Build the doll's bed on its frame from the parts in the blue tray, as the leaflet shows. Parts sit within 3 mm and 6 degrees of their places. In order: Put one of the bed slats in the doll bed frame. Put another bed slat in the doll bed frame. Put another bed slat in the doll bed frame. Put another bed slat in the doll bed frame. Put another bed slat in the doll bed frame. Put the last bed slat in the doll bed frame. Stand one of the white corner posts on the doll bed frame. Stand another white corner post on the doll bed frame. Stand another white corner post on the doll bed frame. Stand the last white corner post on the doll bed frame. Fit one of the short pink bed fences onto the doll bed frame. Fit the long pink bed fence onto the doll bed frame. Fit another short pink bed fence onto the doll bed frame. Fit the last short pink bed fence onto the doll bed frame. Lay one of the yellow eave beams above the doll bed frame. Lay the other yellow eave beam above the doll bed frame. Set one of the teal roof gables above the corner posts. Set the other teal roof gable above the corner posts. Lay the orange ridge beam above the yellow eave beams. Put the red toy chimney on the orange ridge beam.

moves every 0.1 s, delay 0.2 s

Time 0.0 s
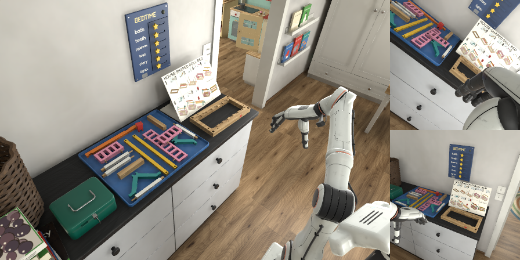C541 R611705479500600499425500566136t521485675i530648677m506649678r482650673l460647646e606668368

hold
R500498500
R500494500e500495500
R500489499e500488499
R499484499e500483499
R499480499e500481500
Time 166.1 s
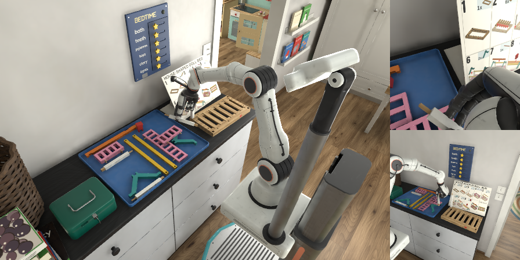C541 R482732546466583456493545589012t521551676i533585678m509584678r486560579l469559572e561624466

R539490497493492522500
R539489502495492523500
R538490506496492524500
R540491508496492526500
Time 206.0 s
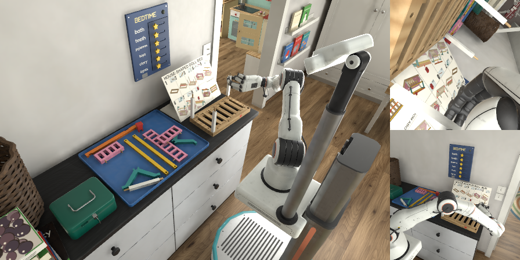C541 R562723634426500567433500426012t521550676i533583678m509583678r486561580l469560572e617662531

R500505499
R500505498
R500503498
hold
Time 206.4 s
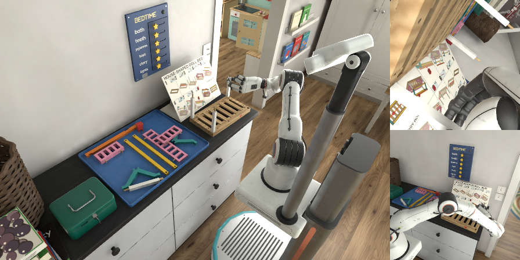C541 R562726634426500567433500426012t521550676i533583678m509583678r486561580l469560572e617663532

hold
Rt502519494i499490497m499491497
Rt501505499i500498499m500498499
Rt500499500i500501500m500501500
Rt500499500i499501500m500501500
Rt500499500i499502500m500502500
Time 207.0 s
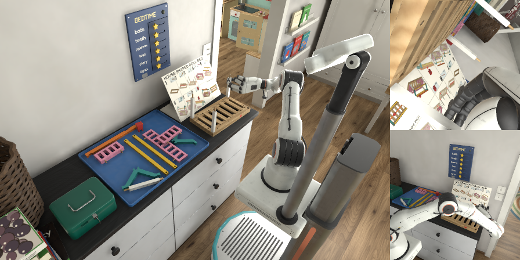C541 R562726634426500567433500426014t521548676i534583678m509584678r486561580l469560572e617664532

Rt500498500i500502500m500502500
Rt500496500i500504500m500504500
Rr500500501l500500501
Rt500499500i500502500m500503500r500500504l500500504
Rt501500500r500499506l501497507
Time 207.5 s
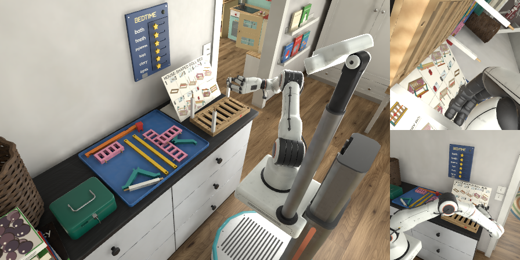C541 R562727634426500567433500426021t521545677i533587678m509587678r486561580l469560572e617664532

Ri501501500r500497508l502495506
Rr500499504l501498506
Rr500500503l501499505
Rr500500503l501500503
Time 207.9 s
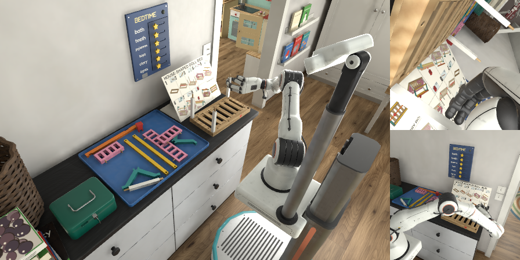C541 R562727634426500567433500426025t521544677i533589678m509590678r486559587l469556579e617664532

Rl501500502
Rr499499502l500500501
Rr500499502
R502498497r500499502
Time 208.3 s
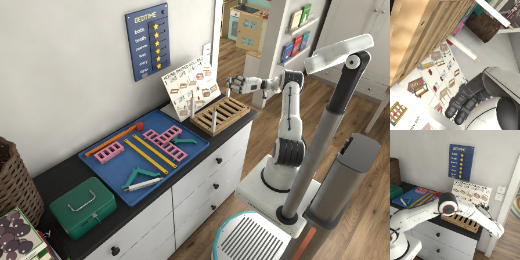C541 R562726634426500567433500426025t522544677i534590678m509590678r486559591l470555584e617664532

R507496493r500499502
R512493488
R515492485
R515492485m500499499
R512494487
